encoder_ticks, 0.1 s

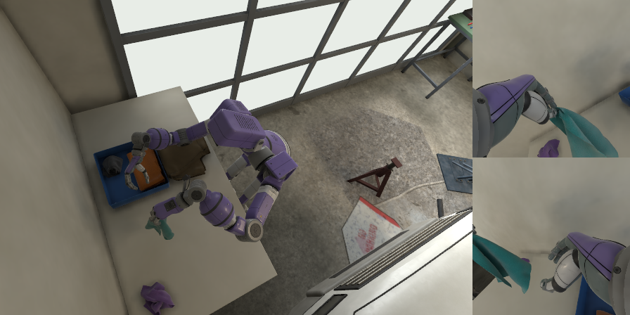R joints 70 25 0 94 69 -79 36, 614 -150 220, 1 85 -52, 100 1 3, 45, tips 15 17 124, 21 77 125, 4 77 125, -13 77 122. L joints 123 31 -61 98 50 -86 49, 630 73 357, 34 -5 -94, -93 14 -34, 0, tips 16 -45 122, 21 -58 125, 4 -57 124, -13 -53 122. Torso joints 368. Base. Camera 680 404 1469, -38 -30 -87, -79 59 15
2847,2329,2045,3117,2828,1154,2456,45,15,17,124,21,77,125,4,77,125,-13,77,122,3452,2405,1359,3168,2614,1075,2608,0,16,-45,122,21,-58,125,4,-57,124,-13,-53,122,368,0,0,2048

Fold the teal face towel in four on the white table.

2831,2321,2069,3103,2858,1161,2453,45,15,17,124,21,76,125,4,77,125,-13,77,122,3489,2392,1366,3159,2618,1045,2618,0,18,-62,114,20,-45,120,4,-52,122,-13,-53,122,371,0,0,2048
